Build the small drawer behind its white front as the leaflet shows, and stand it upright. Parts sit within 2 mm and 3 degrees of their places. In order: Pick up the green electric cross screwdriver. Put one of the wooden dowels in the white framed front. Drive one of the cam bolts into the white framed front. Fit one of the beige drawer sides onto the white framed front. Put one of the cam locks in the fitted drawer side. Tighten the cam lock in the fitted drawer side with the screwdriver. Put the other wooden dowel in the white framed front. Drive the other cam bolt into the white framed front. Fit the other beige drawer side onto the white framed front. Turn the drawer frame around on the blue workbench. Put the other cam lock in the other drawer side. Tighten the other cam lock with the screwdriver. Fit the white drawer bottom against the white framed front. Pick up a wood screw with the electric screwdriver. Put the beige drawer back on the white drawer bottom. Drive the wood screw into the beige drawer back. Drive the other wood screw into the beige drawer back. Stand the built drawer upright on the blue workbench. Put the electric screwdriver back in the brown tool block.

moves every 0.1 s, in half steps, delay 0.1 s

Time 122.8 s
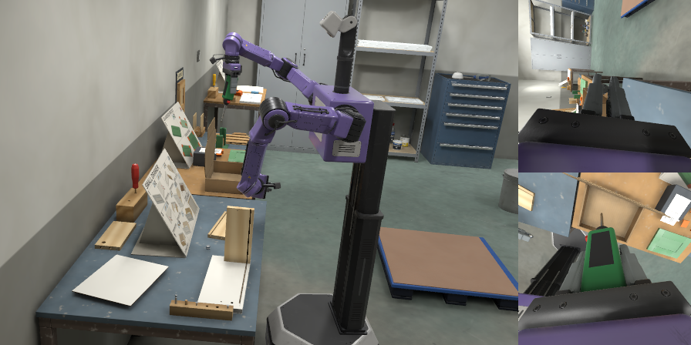C519 R474604824501600499454502589046e538579869 L524687745537532587492595469013e520592669

L505486533505452482500e516520449
L504486536503452483500
L505486533505452482500
L504486531503452483500
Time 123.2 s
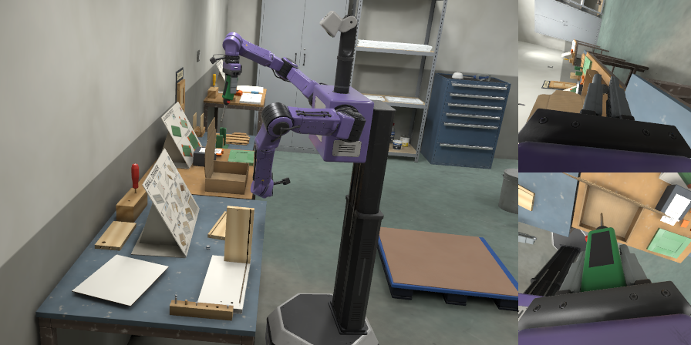C519 R474604824501600499454501589046e538579869 L525684751515528595509595471013e522594661

L503488527505452482500
L503488522505452482500e534558442
L502490518507452481500e534562449
L498492511507452478500
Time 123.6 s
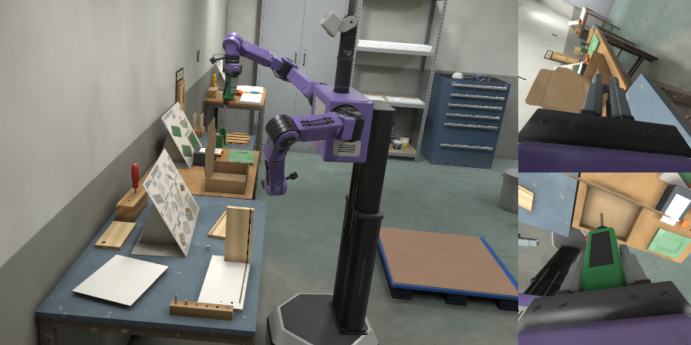C519 R474604824501600499454501589046e538579869 L525682756491525597526594478013e527602651

L495496503506454477500
L492498491510456475500
L490500481511458473500
L482504462515462471500
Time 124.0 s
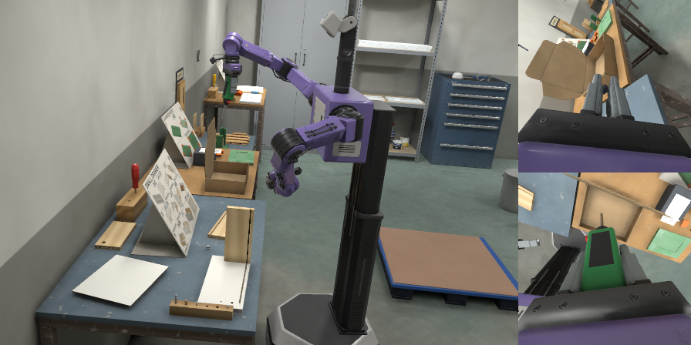C519 R474604824501600499454501589046e538579869 L524682756470523593542590491013e532611645

L475508444517466467500
L471512426520470465500
L468516415524472463500
L464518409524472463500
